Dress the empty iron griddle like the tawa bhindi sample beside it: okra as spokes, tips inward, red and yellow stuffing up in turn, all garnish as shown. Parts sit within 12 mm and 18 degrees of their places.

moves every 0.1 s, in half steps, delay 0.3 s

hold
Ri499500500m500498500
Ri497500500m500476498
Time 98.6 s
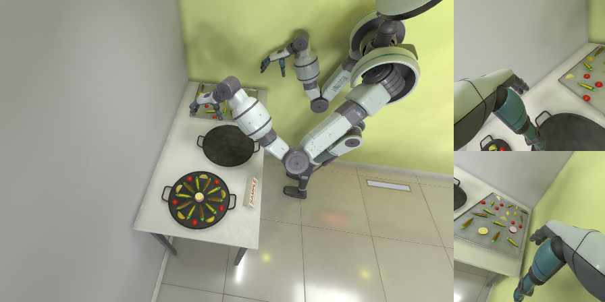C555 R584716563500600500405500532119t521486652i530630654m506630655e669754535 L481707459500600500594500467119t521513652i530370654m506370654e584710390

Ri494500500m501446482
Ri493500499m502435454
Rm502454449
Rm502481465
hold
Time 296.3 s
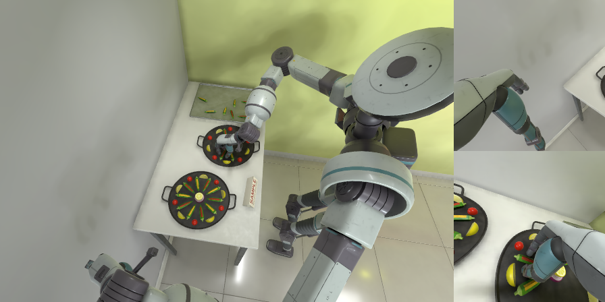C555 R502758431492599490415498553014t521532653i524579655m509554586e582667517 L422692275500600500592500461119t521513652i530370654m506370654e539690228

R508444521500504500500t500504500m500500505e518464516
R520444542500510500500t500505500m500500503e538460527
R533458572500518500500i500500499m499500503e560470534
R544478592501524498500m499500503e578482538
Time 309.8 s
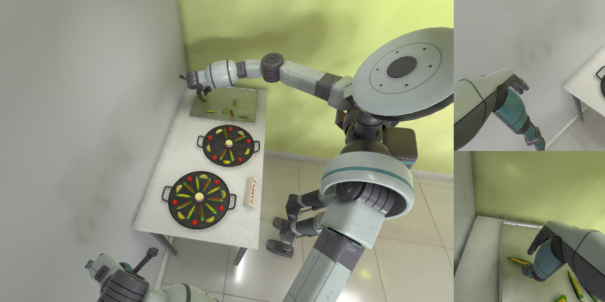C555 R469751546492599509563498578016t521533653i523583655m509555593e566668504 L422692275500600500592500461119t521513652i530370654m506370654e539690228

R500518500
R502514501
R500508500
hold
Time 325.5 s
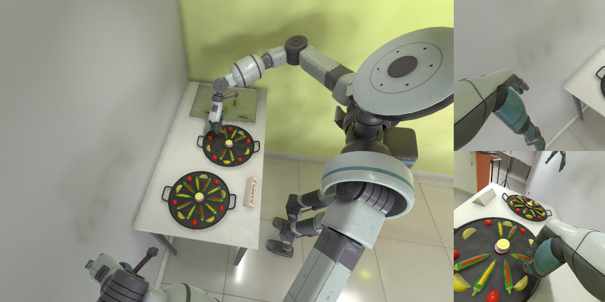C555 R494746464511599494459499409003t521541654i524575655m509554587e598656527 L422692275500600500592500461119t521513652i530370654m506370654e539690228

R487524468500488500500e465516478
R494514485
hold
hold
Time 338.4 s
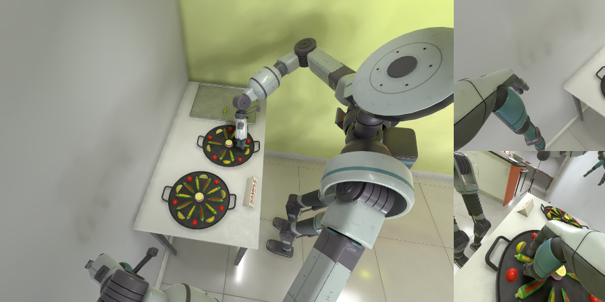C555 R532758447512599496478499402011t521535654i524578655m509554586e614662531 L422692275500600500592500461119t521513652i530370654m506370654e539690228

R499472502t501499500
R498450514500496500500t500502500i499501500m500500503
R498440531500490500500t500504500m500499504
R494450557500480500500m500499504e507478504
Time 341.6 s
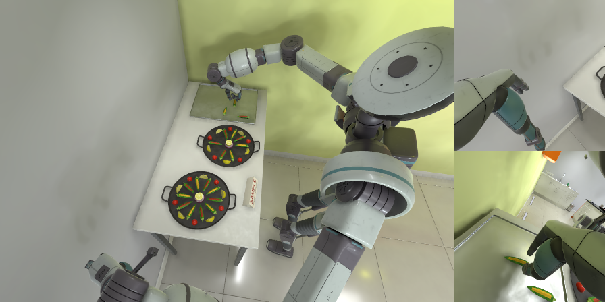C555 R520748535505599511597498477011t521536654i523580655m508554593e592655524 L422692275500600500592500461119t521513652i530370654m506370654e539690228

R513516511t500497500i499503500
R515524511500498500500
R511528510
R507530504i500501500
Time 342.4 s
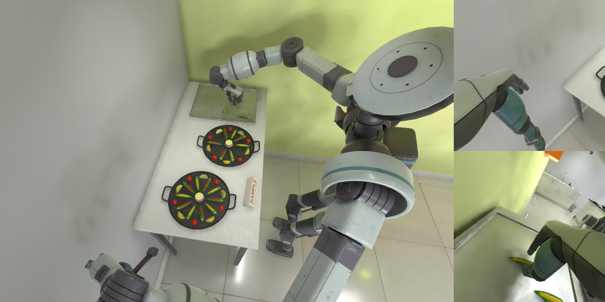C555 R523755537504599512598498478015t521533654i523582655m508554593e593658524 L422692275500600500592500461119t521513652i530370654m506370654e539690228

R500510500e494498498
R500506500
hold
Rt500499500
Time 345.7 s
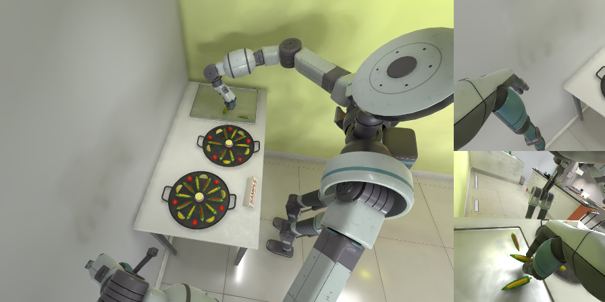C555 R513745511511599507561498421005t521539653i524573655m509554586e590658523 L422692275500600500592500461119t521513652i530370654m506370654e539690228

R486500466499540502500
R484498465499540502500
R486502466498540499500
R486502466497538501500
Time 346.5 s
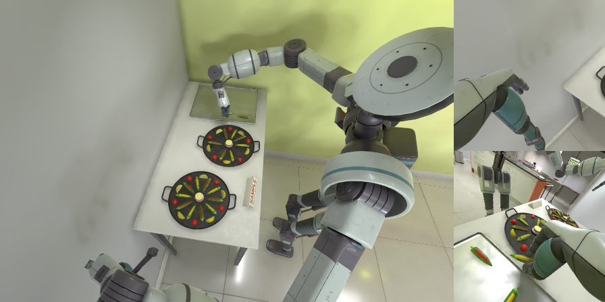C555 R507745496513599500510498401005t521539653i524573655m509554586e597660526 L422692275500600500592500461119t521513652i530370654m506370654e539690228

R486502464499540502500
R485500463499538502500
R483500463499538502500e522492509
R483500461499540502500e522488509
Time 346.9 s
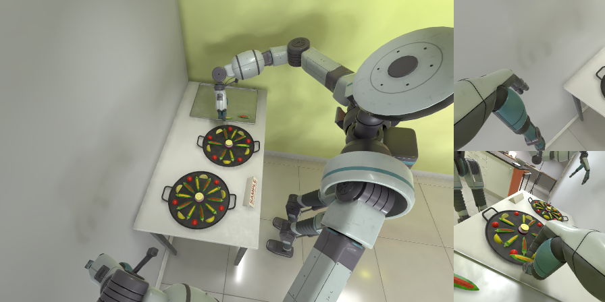C555 R504745489513599497482499402005t521539653i524573655m509554586e602660528 L422692275500600500592500461119t521513652i530370654m506370654e539690228

R484502459499540502500e520490509
R483500456499538502500e515490505
R481502454499538502500e510488503
R478504451501538503500e502484501
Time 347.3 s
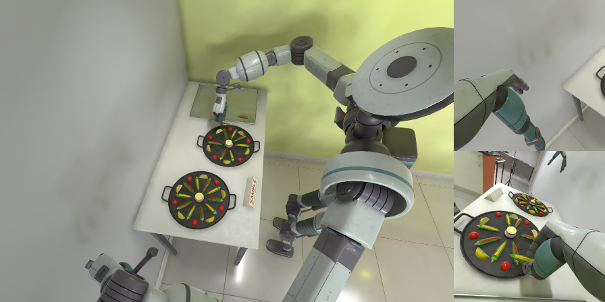C555 R500745481511599493455499411005t521539653i524573655m509554586e606658530 L422692275500600500592500461119t521513652i530370654m506370654e539690228

R481512448499536502500e494486500
R482520452499528502500
R486524464499520502500
R492518480
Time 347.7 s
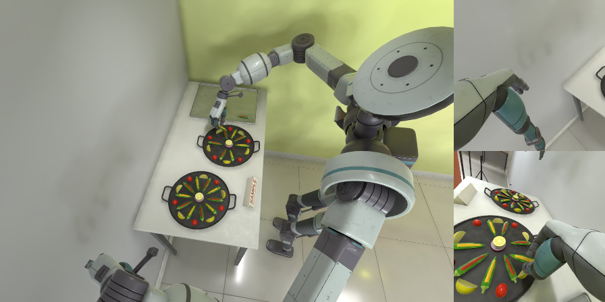C555 R496746471509599491433499426005t521539653i524573655m509554586e608655530 L422692275500600500592500461119t521513652i530370654m506370654e539690228

hold
R500502500
hold
R500502500
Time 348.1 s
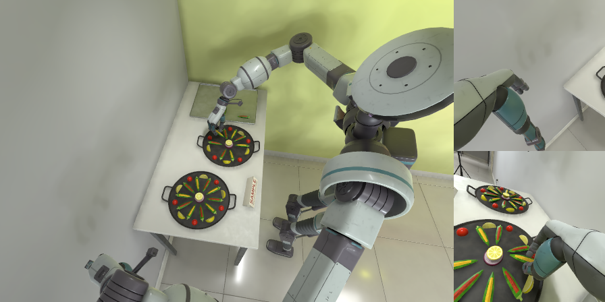C555 R494750464507599489424499435005t521539653i524573655m509554586e605654529 L422692275500600500592500461119t521513652i530370654m506370654e539690228

R497510501500502500500
R497522501502504501500
R499530502
R499530502500502500500
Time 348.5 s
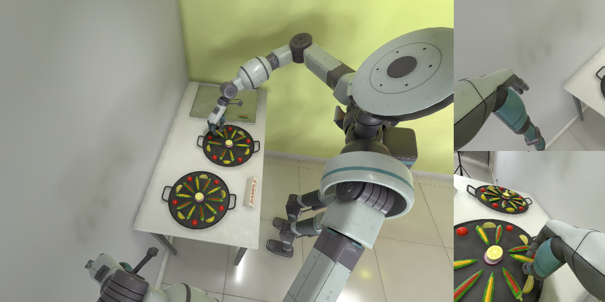C555 R494750464507599489424498435005t521539653i524573655m509554586e605655529 L422692275500600500592500461119t521513652i530370654m506370654e539690228

R499526502e493508496
R500522500
R501516498
R501514498
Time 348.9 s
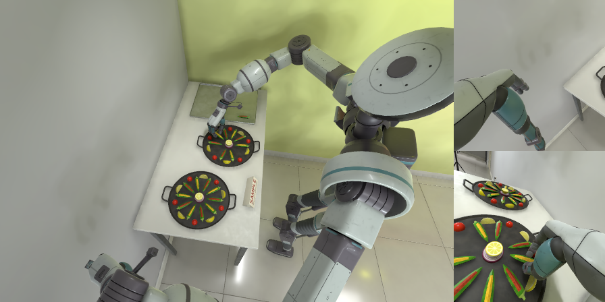C555 R494756465507599490423499436005t521539653i524573655m509554586e604657529 L422692275500600500592500461119t521513652i530370654m506370654e539690228

R498506499
hold
hold
R500502500
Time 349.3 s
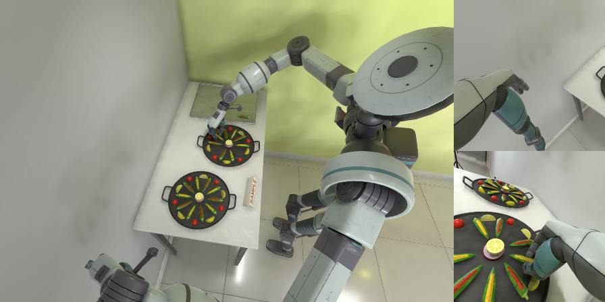C555 R494759465507599490423499436005t521539653i524573655m509554586e603658528 L422692275500600500592500461119t521513652i530370654m506370654e539690228

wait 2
Rt501503500
Rt500501500i500499500
Rt500499500i500501500
hold
Rt500499500i500501500
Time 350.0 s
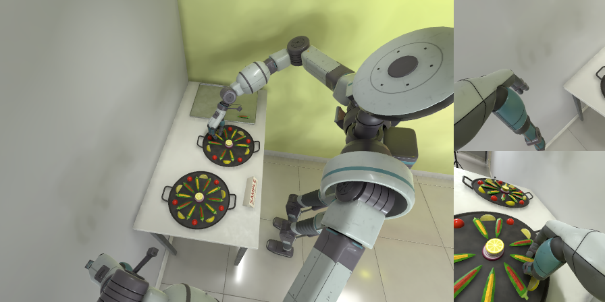C555 R493759464507599490423499436005t521539653i524573655m509554586e603658528 L422692275500600500592500461119t521513652i530370654m506370654e539690228

Rt500498500
Rt500496500i500503500
Rt500495500
Rt500495500
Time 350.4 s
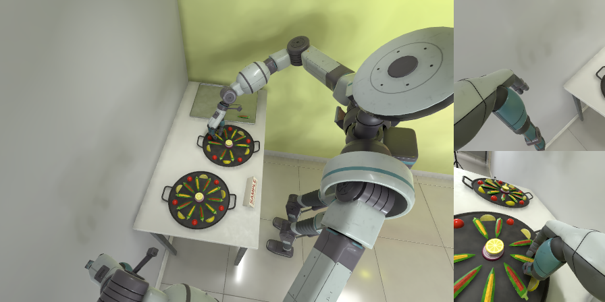C555 R493759464507599490423499436006t521538653i524575655m509554586e603658528 L422692275500600500592500461119t521513652i530370654m506370654e539690228

Rt500495501
R502500501
R500488500
R501470503
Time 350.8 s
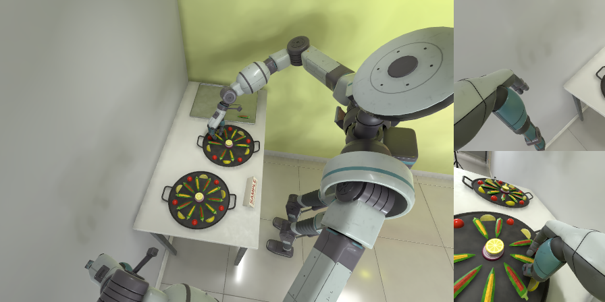C555 R493759464507599490423499436011t521535653i524577655m509554586e603658528 L422692275500600500592500461119t521513652i530370654m506370654e539690228

R508448509499498502500t500501500i499502500m500500502
R521440519500494500500t500503500m500500503e534472513
R543450543500486500500t500504500i499502500m500499504e551482517
R561466564500478500500m500500503e565496519
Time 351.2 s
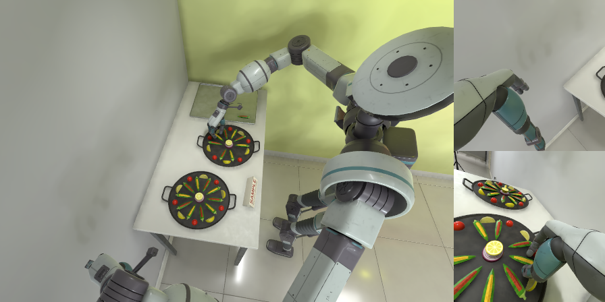C555 R494755465507599490423499436014t521532654i524577655m509554586e604657529 L422692275500600500592500461119t521513652i530370654m506370654e539690228

R575486575499470497500m500500503e570510517
R574496577499464497500e559514513
R570498575498462499500m500501502e546508509
R571506572501462498500
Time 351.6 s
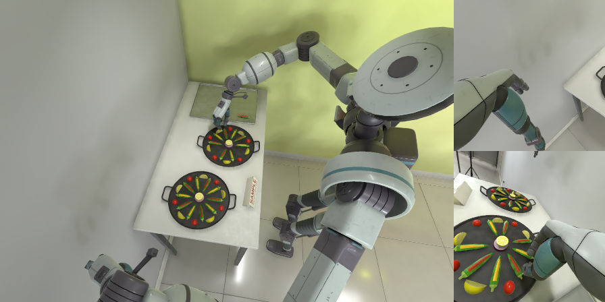C555 R503746475507599491431498428011t521536654i523580655m509554590e614654532 L422692275500600500592500460119t521513652i530370654m506370654e539690228

R569500571501462498500
R571500573501462498500
R573504574501466498500e530498504
R569506571501472496500e528494503
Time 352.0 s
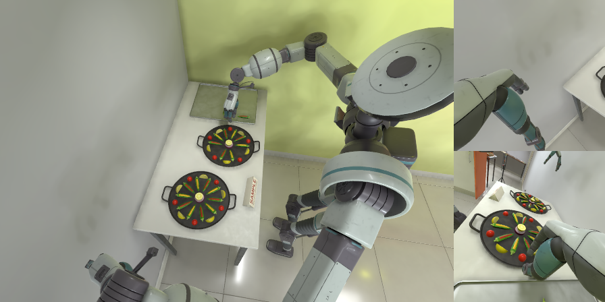C555 R518745490509599493452498412011t521536654i523580655m509555593e626656535 L422692275500600500592500461119t521513652i530370654m506370654e539691228

R555512558501480496500e523498501
R540520540501486498500e513504500
R520518521
hold
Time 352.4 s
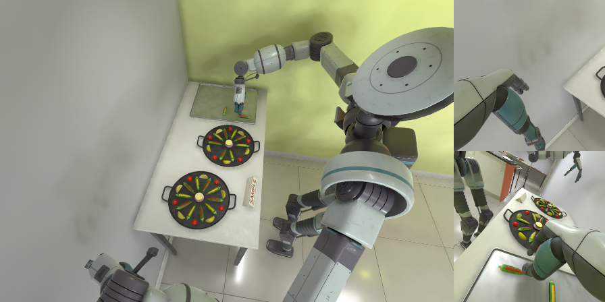C555 R532746505510599495473498404011t521536654i523580655m509555593e633656536 L422692275500600500592500461119t521513652i530370654m506370654e539690228

hold
R500500500501500498500
hold
Ri500501500
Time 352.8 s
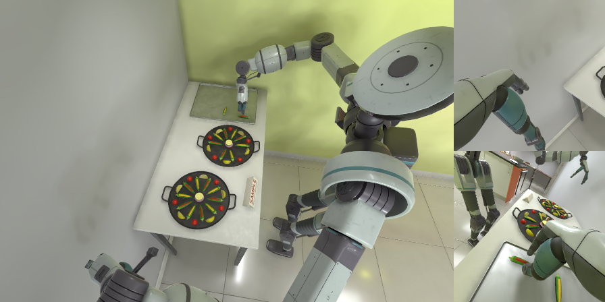C555 R536748509511599496477498403011t521536654i523580655m509555593e635656536 L422692275500600500592500461119t521513652i530370654m506370654e539690228

R504506495t501497500i500503500
R506512487500502500500
R509522484t500498500
R508528488500502500500
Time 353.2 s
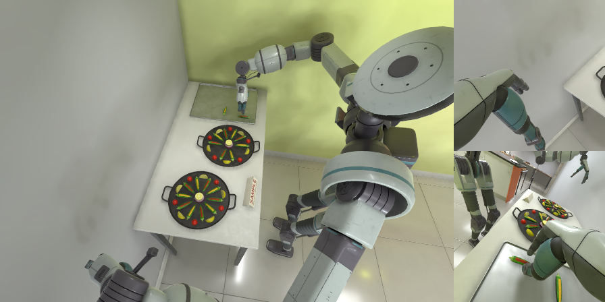C555 R536748509511599496477499403012t521536654i523580655m509555593e635656536 L422692275500600500592500461119t521513652i530370654m506370654e539690228

R504532493
R501530498
R500526500
R500522500
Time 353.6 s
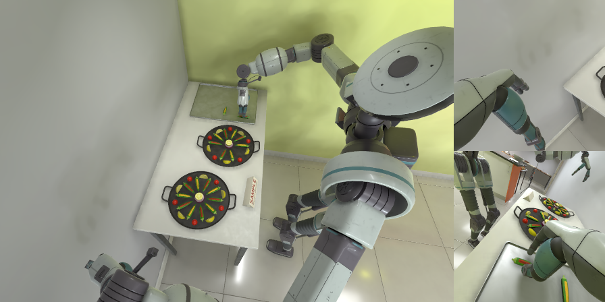C555 R537753506512599496476499403015t521533654i523583655m509555593e636658536 L422692275500600500592500461119t521513652i530370654m506370654e539690228

R500514500
R500510500
hold
hold
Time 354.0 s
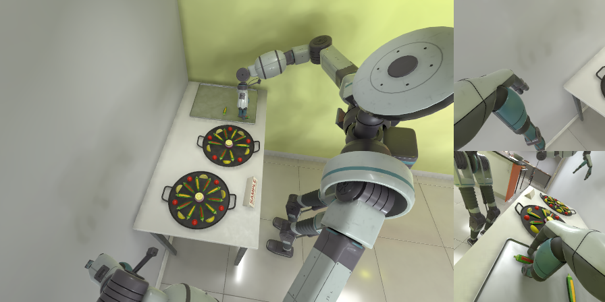C555 R537758506512599496476499403015t521533654i523583655m509555593e635660535 L422692275500600500592500461119t521513652i530370654m506370654e539690228

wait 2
Rt500505500i500496500
Rt500506500i500494500
Rt500507500i501494500
Rt500506500i501494500
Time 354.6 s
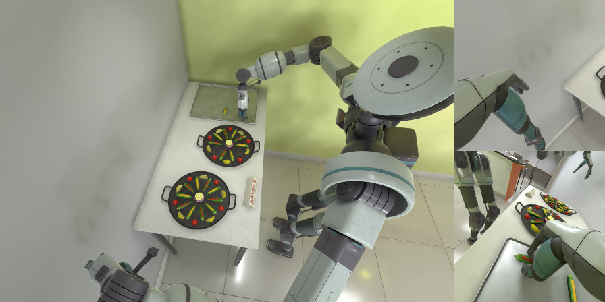C555 R537759506511599496476499403015t521533654i523583655m509555593e635660535 L422692275500600500592500461119t521513652i530370654m506370654e539690228

Rt500506500i501494500
Rt500507499i501494500
R501504498498500499500t500504499i500497499
Rt500505498i500496498m500499497
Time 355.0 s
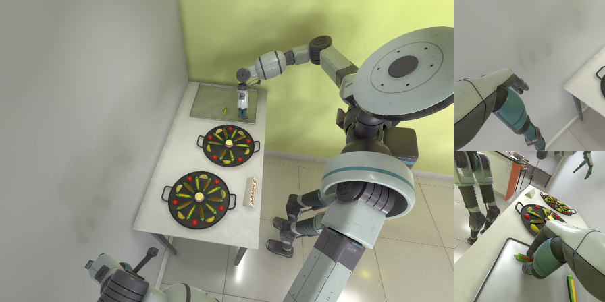C555 R537759506511599496476499403007t522539654i524576655m509555593e635660535 L422692275500600500592500461119t521513652i530370654m506370654e539690228

R502496501m500499496
R502482501m500499496
R500462494m500500496e510480503
R497444482500502500500e511474504
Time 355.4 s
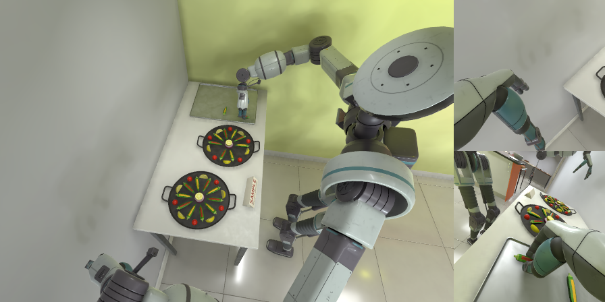C555 R537759506511599496476499403004t521540654i524574655m509555592e635660535 L422692275500600500592500461119t521513652i530370654m506370654e539690228

R492442460500506500500e514478502
R487454431500514500500e512484502
R484474408498520499500e506490502
R483490398498524499500e502496501
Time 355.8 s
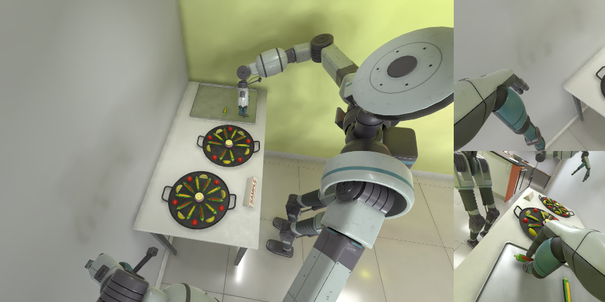C555 R537752505511599496475499403004t521540653i524574655m509554587e636657536 L422692275500600500592500461119t521513652i530370654m506370654e539690228

R482498395498528499500e500500500
R482498395499530502500e494496500
R484502394499532502500
R482500393499532502500
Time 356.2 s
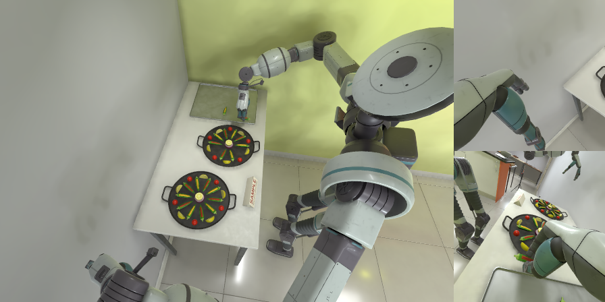C555 R535746488511599494463499407004t521540653i524574655m509554586e638655536 L422692275500600500592500461119t521513652i530370654m506370654e539690228

R480498393499532502500
R482500393497530501500e459492495
R483502396497528501500e451490495
R482504400499524502500e443492494
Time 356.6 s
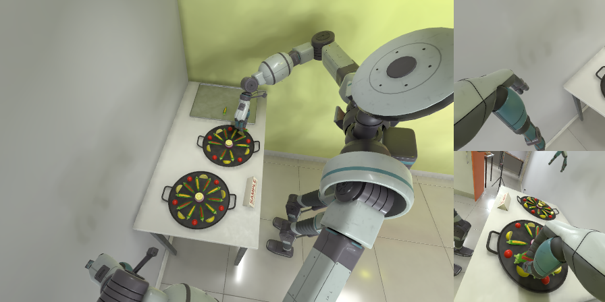C555 R531745466510599493443499418004t521540653i524574655m509554586e635654536 L422692275500600500592500461119t521513652i530370654m506370654e538690228

R486516413499518502500
R489522437499510502500
R495524465499506502500
R499514485
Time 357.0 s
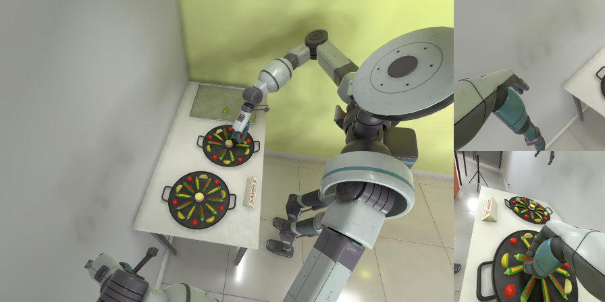C555 R528746444508599491428499430004t521540653i524574655m509554586e624653535 L422692275500600500592500461119t521513652i530370654m506370654e539690228

hold
R500500500
hold
R498506499
